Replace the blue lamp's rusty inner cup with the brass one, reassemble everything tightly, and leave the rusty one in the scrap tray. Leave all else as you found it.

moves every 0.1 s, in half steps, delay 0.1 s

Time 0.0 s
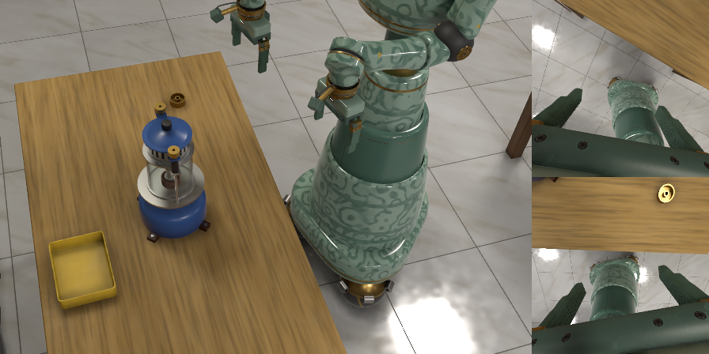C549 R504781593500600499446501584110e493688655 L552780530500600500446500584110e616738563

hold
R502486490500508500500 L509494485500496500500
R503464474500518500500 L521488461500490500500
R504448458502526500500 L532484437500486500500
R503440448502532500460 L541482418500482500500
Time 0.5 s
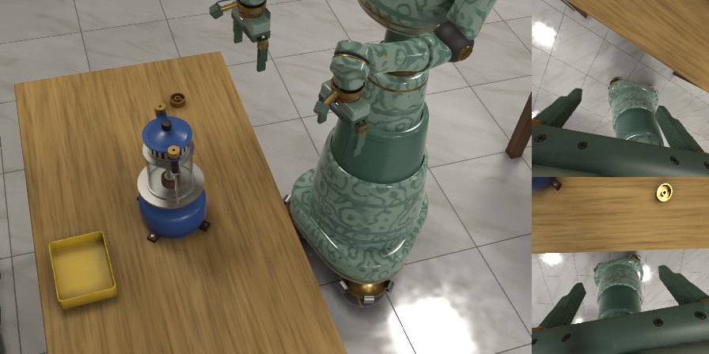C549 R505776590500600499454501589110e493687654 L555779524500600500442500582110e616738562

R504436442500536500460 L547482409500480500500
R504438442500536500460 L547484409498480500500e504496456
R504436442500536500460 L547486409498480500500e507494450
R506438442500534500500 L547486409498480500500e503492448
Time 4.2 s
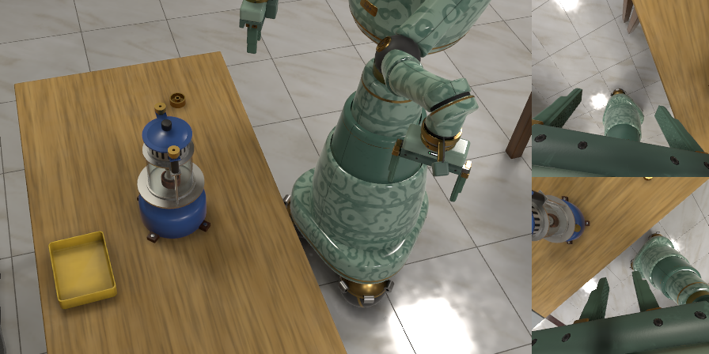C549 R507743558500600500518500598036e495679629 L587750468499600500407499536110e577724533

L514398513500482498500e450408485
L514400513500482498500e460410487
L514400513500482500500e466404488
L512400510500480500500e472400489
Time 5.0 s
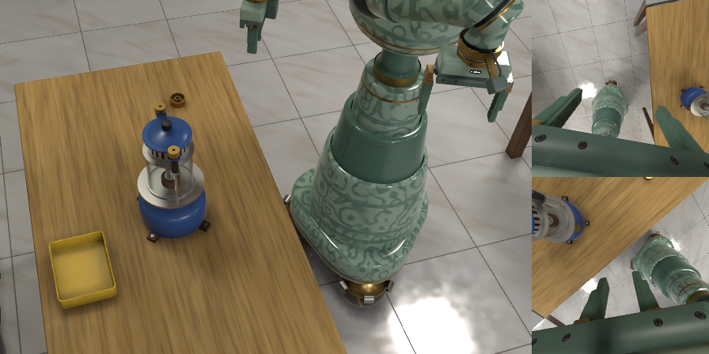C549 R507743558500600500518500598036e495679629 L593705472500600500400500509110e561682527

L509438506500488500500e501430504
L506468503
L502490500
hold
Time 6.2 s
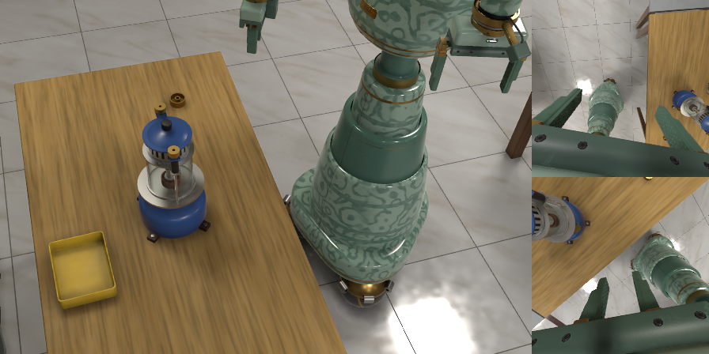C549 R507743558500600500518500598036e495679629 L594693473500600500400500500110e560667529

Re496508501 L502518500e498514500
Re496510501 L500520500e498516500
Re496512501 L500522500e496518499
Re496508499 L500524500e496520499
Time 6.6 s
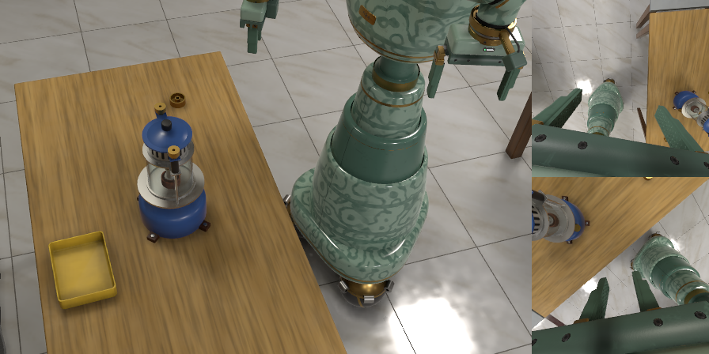C549 R507743558500600500518500598036e494681629 L594698473500600500400500500110e560671529

Re496512499 L500528502e496524499
Re496512501 L502528502e494524499
Re494512501 L502530500e496528499
R502498500e494514499 L500534500e494532497
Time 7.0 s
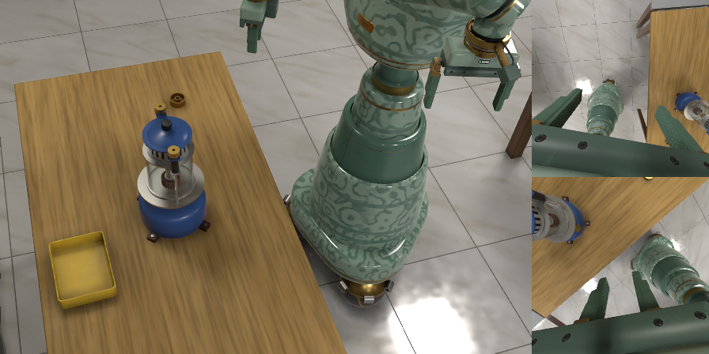C549 R507743558500600500518500598036e493684629 L595704473500600500400500500110e559676529

Re494514499 L500536500e494534497
Re494514499 L500536500e494534497
Re494516499 L502538502e492538497
Re494516499 L502540502500500498500e492538497
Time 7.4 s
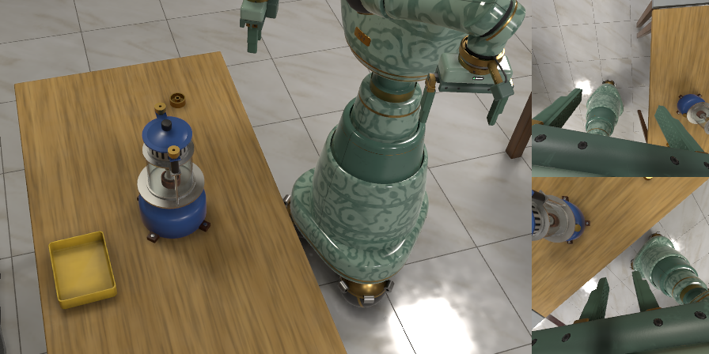C549 R507743558500600500518500598036e492687629 L594713473499600500400499500110e557683528

Re494518499 L500540500e492538497
Re494518499 L500542500e493540495
Re494516499 L502544502e491540494
Re494516497 L502544502e491542494
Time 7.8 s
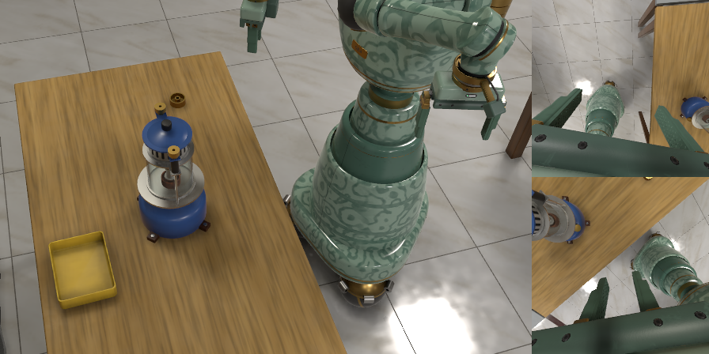C549 R507743558500600500518500598036e490691629 L594722473500600500400500500110e555692527

Re494518497 L500544500e491544492
Re494516497 L500544500e491542492
R502498500e496516497 L500544500e491540492
Re496516497 L502544500e489542492
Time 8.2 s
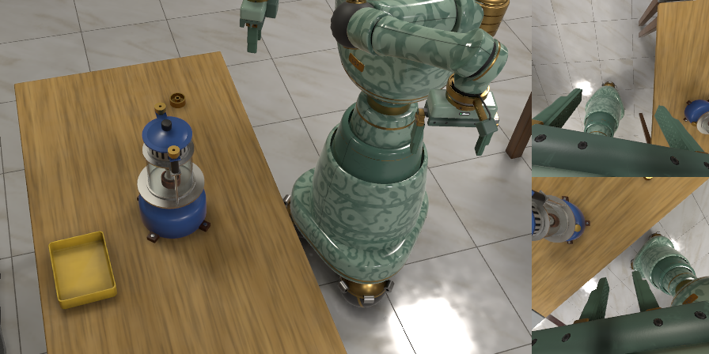C549 R507743558499600500518500598036e489695628 L594733473500600500400500500110e553702526

Re496518497 L502544502e489542492
Re494518497 L500544502e489542492
Re496516497 L500540500e490540490
Re496518497 L502540500e490542490
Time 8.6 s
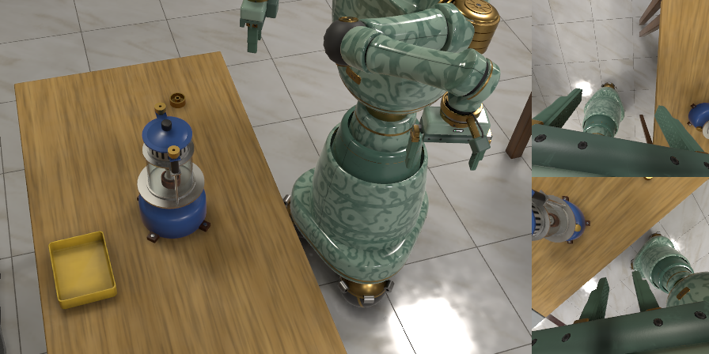C549 R507743558499600500518500598036e488699628 L594743473500600500400500501110e551711524

Re496518497 L502538500e490538490
Re497518495 L500538500e490538490
Re497516495 L500538502e490538490
Re498514498 L502538502e490538490
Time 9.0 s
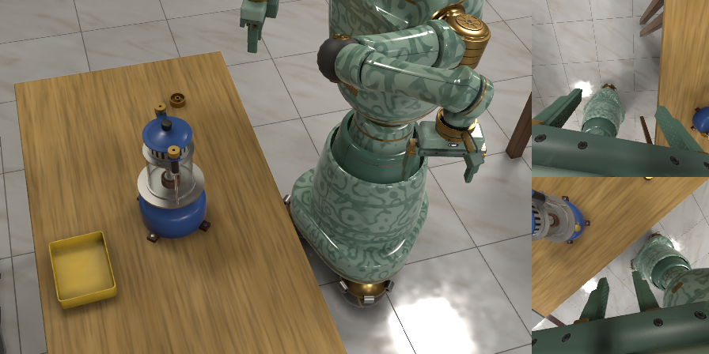C549 R507743558499600500518500598036e488703627 L594752473500600500400500501110e548720522

Re498516498 L502536500e490536488
Re497518495 L500534500e490536488
R500500500500500498500e499516496 L500534502e490534490
Re499514496 L502530502e490530488
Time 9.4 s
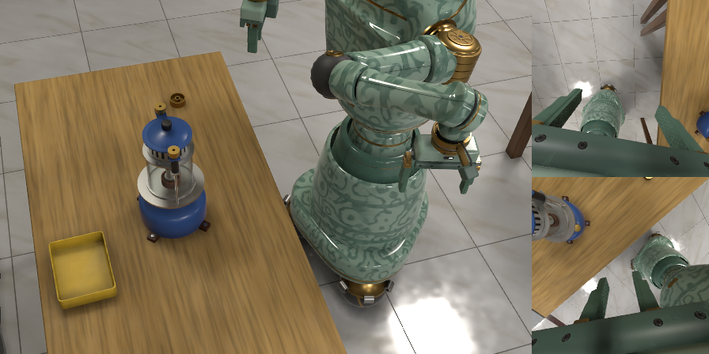C549 R507743558500600500518500598036e487706626 L594760473500600500400500500110e546729520

Re499516496 L502528502e490530488
R502500500e501514496 L500524500e492526488
R502500500e501510496 L502522500e494522491
Re500508498 L502520502e495518493
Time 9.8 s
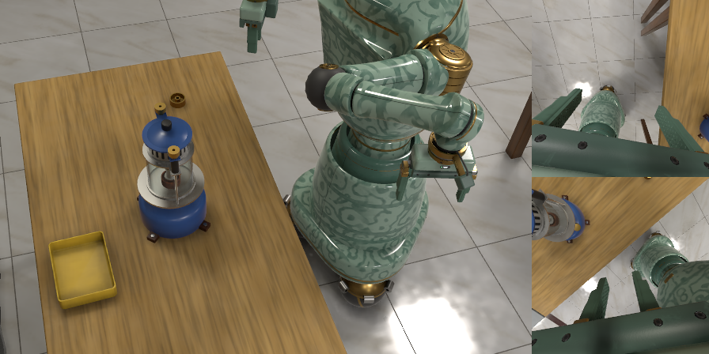C549 R507743558500600500518500598036e487709625 L594766473500600500400500501110e544735517

Re500508498 L502518502e495516495
L502516500e495516495
L500514500
Re498506500 L502510502e496506497
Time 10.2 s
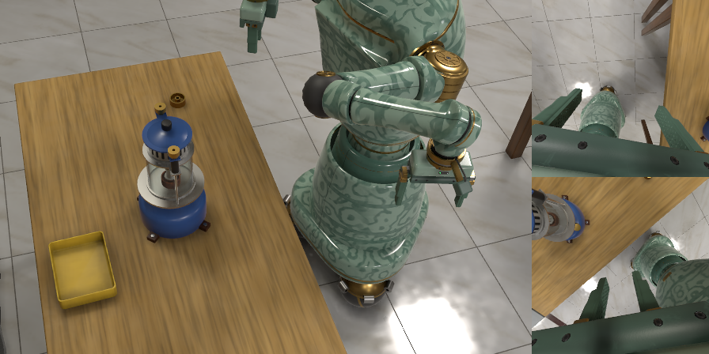C549 R507743558500600500518500598036e487711624 L594770473500600500400500500110e543739516

R502502500 L502508502
hold
hold
R502500502
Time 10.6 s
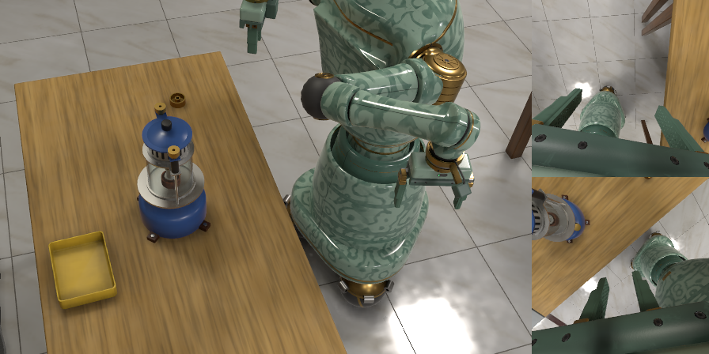C549 R507743558500600500518500598036e488712624 L594771473500600500400500500110e542740516

hold
hold
L502500500
hold
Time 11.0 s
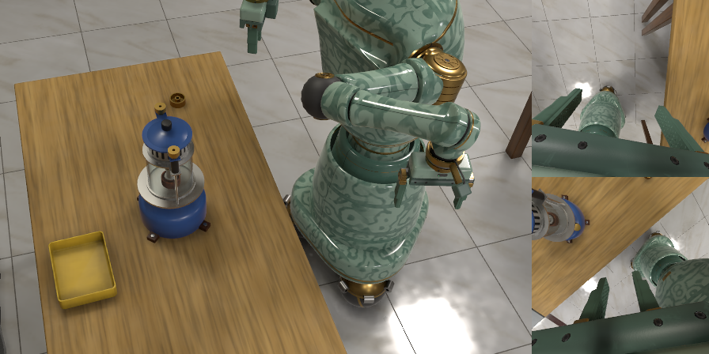C549 R507743558500600500518500598036e487712624 L594771473500600500400500500110e542740516

B501501499
B503502498
B505504496
B507505494
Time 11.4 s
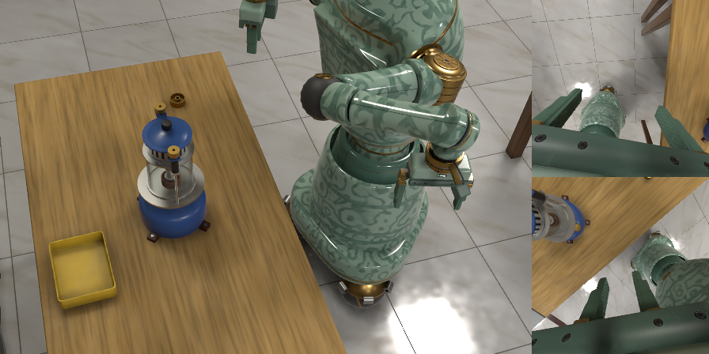C549 R506743558500600500518500598036e487712624 L594771472500600500400500501110e542740515

B509507493
B511508492
B512510490
B514511489
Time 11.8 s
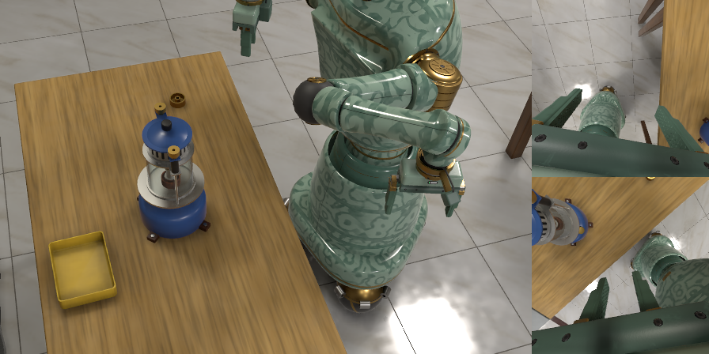C549 R503743555500600500520500598036e486712621 L588771467500600500400500503110e538740512

B516512488
B517513487
B518514485
B519514485
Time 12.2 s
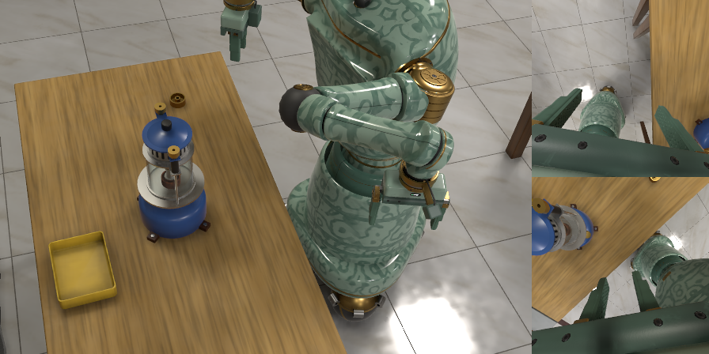C549 R497743550500600500524500597036e483712618 L579771459500600500400500507110e531740507

B520515484
B521516484
B521516483
B522517483
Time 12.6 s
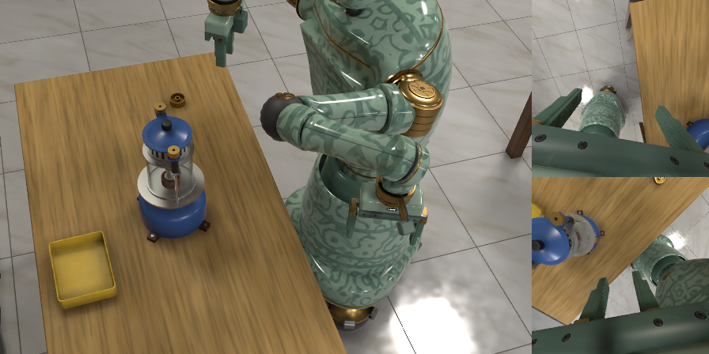C549 R490743545500600500529500596036e479712613 L567771450500600500401500512110e521740500

B522517483
B521516483
B521516483
B521516484
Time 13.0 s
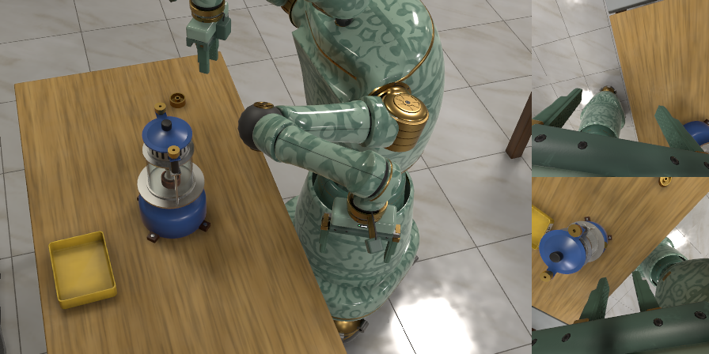C549 R482743540500600500534500594036e475712608 L554771441500600500402500518110e511740493

B520515484
B520515485
B519514486
B517513486
